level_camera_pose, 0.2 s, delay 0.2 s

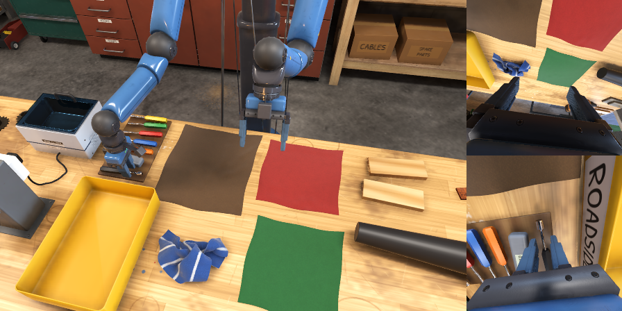R -390 884 658, -1 100 1, -18 0 -98, 26. L 49 654 562, -8 88 -46, 99 0 -16, 94. Camera 1799, -3 78 62, 100 4 0
R403721414499600501482500402026 L512664391492588454599500484094

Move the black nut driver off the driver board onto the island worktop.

R402724414500600500482500402026 L512664391493588454599500484094
